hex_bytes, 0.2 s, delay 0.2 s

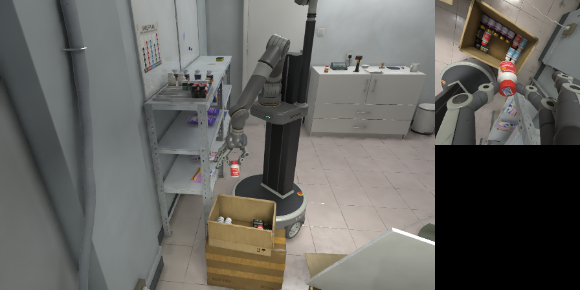R 74 731 1230, -7 100 5, -98 -6 -20, 29, tips 0 -28 176, 30 98 175, 0 25 178, -30 99 175. Base. Camera 1577, -1 46 89, 100 3 0

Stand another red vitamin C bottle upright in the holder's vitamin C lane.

6E987554D7D27B96CEE80800800800800800800800800800800800800800800800
